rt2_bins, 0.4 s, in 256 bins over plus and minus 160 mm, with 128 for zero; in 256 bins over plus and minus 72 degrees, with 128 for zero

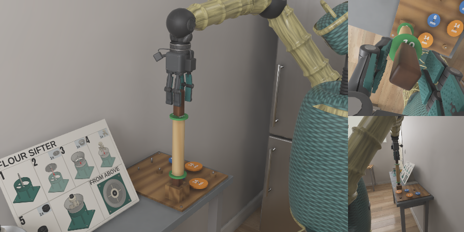R 483 338 1187, 1 0 -100, -4 -100 0, 49. Camera -184 1443 1602, 49 -80 -35, -85 -53 1

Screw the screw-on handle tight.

0 127 128 127 128 129 208 142
